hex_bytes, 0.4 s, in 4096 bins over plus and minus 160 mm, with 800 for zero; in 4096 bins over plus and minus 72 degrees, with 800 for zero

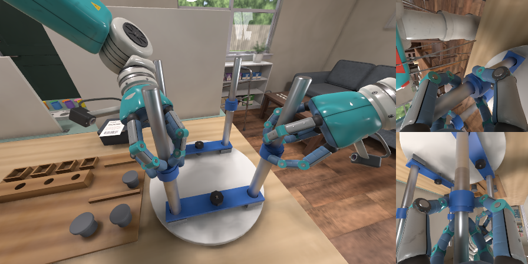R 133 162 193, -69 66 29, -70 -53 -48, 32, tips 0 -33 123, 32 0 123, 0 12 116, -12 0 116. L -48 162 137, 37 66 -66, -84 53 6, 29, tips 0 31 123, 11 0 116, 0 -11 116, -34 0 123. Base. Head -8 36. Camera 1171, 0 59 81, 100 0 0

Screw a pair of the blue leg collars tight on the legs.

8087FD8047ED80B7F0C2280073184391380086080080C8067F38008018008078038027F77F7C798008BA84280C8008018007F38016C880086D800800800800800
